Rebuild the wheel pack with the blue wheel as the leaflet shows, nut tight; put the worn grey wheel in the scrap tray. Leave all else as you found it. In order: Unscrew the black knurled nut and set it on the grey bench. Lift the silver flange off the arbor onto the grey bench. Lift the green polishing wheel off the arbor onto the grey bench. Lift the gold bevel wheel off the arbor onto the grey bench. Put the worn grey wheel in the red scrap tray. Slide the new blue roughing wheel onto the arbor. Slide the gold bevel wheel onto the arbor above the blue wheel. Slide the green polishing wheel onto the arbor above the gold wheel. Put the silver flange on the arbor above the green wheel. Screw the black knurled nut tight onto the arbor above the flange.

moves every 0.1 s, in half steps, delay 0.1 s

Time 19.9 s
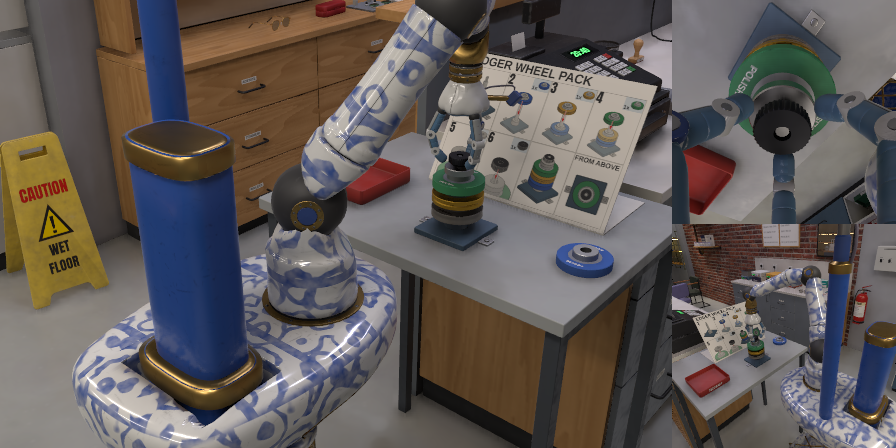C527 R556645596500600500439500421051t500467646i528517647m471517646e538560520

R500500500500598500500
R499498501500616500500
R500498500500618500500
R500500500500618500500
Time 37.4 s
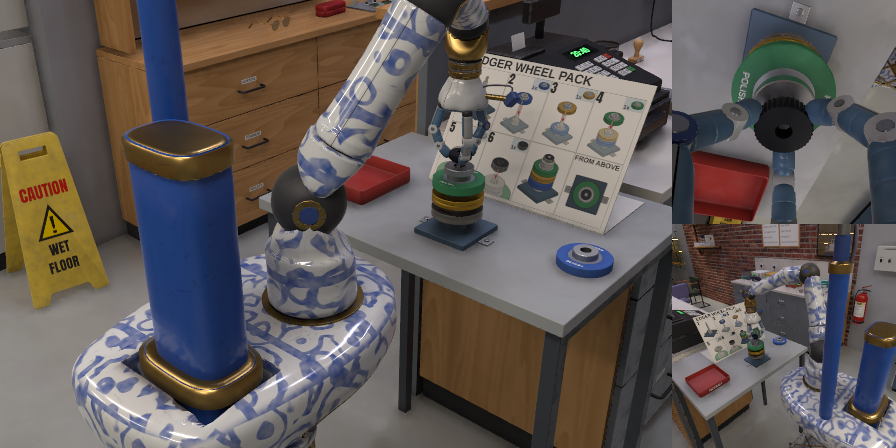C527 R555644597500600500424500435035t500474646i522513646m478512646e533556522

Rt500515494i481487490m521490490
hold
hold
R501486499
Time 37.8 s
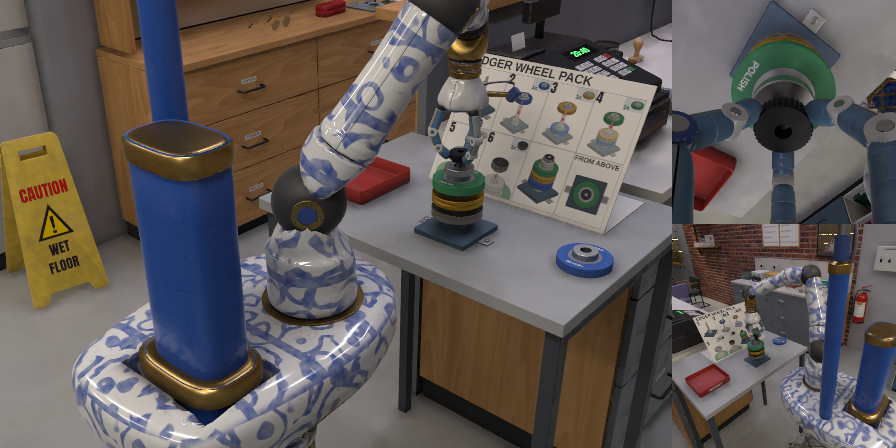C527 R555644596500600500439500421035t500474646i521513646m478512646e536558520

R506470497500504500500
R525454491500522500500
R548452481500546500500t500512495i484489492m516492493
R577474471500574500500t500509497i487492494m512494495
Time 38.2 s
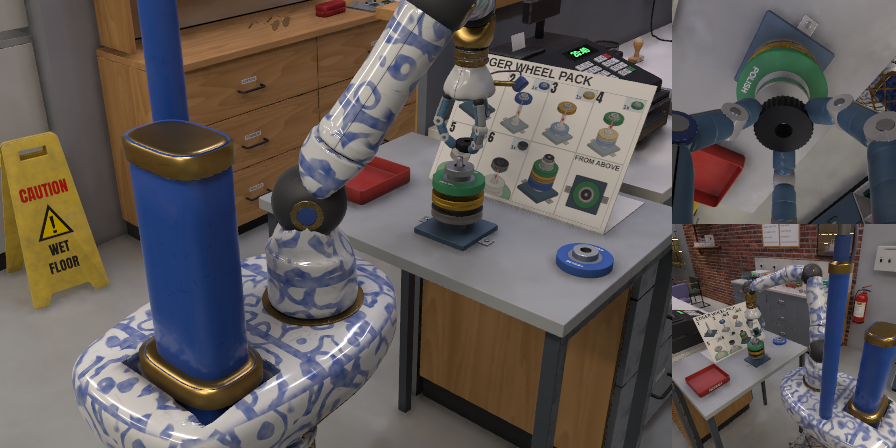C527 R559637595500600500431500428035t500474646i523512646m479512646e535557519

R598504465500594500500t500511496i485491493m514493494
R598544465499602501500t500513495i483490491m516492492
R587574468499604499500t500515494i481488490m518490491
R568598477499604499500
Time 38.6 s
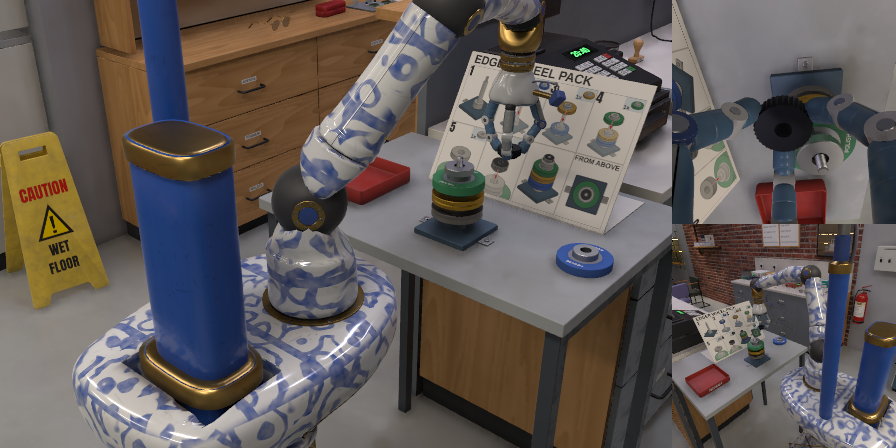C527 R579641588499600500401499489035t500473646i523512646m479512646e537559520

R551610481500604497500i481489490
R535616488500604497500
R522616491500600497500
R510604496499582499500
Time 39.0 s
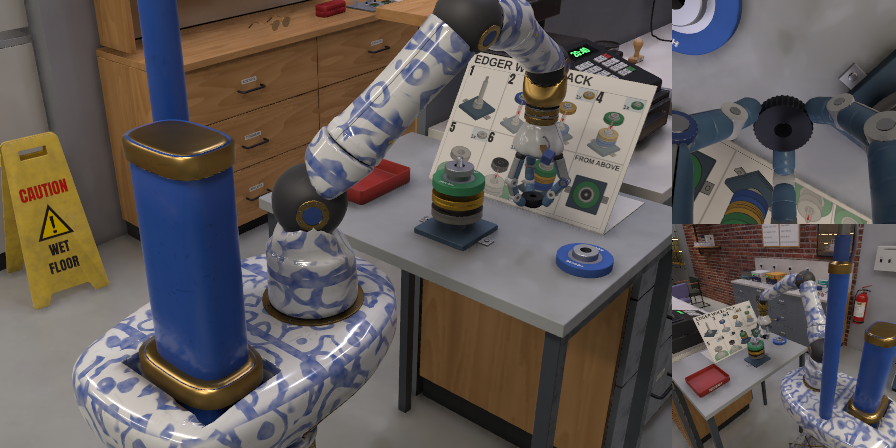C527 R589665585499600500421499562035t500473646i523512646m479512646e545566525

R503584497499560499500
R499558499500532497500e515520514
R497534500
R500514500
